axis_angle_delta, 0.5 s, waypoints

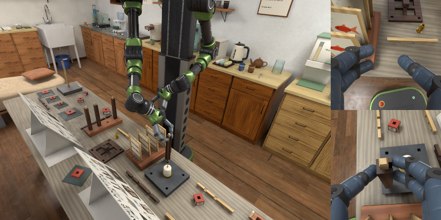R 482 310 189, 19 72 -67, 97 -25 0, 15, tips 0 -17 145, 12 15 146, -12 15 146. L 327 115 190, 70 -16 -70, -23 -97 0, 33, tips 0 25 146, 12 -24 147, -12 -24 146. Base. Camera 1091 658 795, -72 -44 -54, -54 84 4

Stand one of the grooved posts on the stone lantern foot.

right position: 0.0 0.0 -1.7; rotation: -0.21 0.05 -0.98 0.1; gripper: 0.0; thumb: 0.0 0.9 -0.3; index: 0.0 -0.7 -0.2; middle: 0.0 -0.7 -0.2
left position: 0.0 0.0 0.0; rotation: 0.33 -0.94 -0.06 0.1; gripper: 3.3; thumb: 0.0 0.0 0.0; index: 0.0 0.0 0.0; middle: 0.0 0.0 0.0
base: 0.0 0.0 0.0
